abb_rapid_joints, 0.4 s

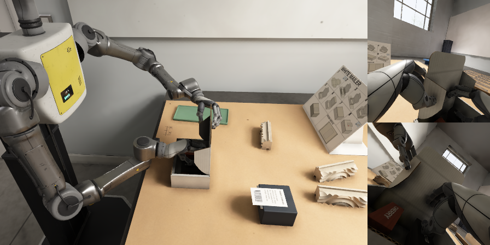R joints 9 11 -49 92 -70 -51 87, 598 -20 86, 74 0 -67, 67 1 74, 47, tips 14 22 130, 25 85 136, 7 86 135, -11 86 131. L joints 33 54 -56 109 50 -9 56, 628 101 169, 1 -80 -60, -92 24 -32, 28, tips 14 -26 135, 26 -73 135, 6 -66 136, -11 -67 132. Torso joints 770. Base. Camera 617 -813 805, -8 82 -56, 100 9 -2
T_ROB_R: MoveAbsJ [9.2,11.0,-49.1,91.9,-70.2,-50.8,86.7], vmax, fine, tool0;
T_ROB_R: g_MoveTo 46.9;
T_ROB_R: Set_thumb [14.3,22.4,130.3];
T_ROB_R: Set_index [24.9,85.5,135.6];
T_ROB_R: Set_middle [6.6,85.6,135.5];
T_ROB_R: Set_ring [-11.3,86.1,131.3];
T_ROB_L: MoveAbsJ [32.7,53.7,-55.5,108.8,50.5,-9.2,56.1], vmax, fine, tool0;
T_ROB_L: g_MoveTo 27.6;
T_ROB_L: Set_thumb [14.5,-26.1,134.7];
T_ROB_L: Set_index [25.5,-73.4,135.4];
T_ROB_L: Set_middle [6.4,-66.3,135.8];
T_ROB_L: Set_ring [-11.0,-66.5,131.7];
Set_torso [770.3];
Set_base [0.0,0.0,0.0];

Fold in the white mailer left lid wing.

T_ROB_R: MoveAbsJ [9.2,11.1,-49.3,90.9,-71.2,-50.6,88.2], vmax, fine, tool0;
T_ROB_R: g_MoveTo 64.6;
T_ROB_R: Set_thumb [11.0,4.8,131.0];
T_ROB_R: Set_index [24.9,85.6,135.6];
T_ROB_R: Set_middle [6.6,86.4,135.0];
T_ROB_R: Set_ring [-11.3,86.2,131.3];
T_ROB_L: MoveAbsJ [30.0,51.0,-50.9,109.5,47.9,-16.1,60.7], vmax, fine, tool0;
T_ROB_L: g_MoveTo 15.2;
T_ROB_L: Set_thumb [15.5,-37.3,132.8];
T_ROB_L: Set_index [24.4,-69.3,134.4];
T_ROB_L: Set_middle [6.5,-62.1,134.4];
T_ROB_L: Set_ring [-11.0,-63.0,131.7];
Set_base [0.2,0.0,0.0];
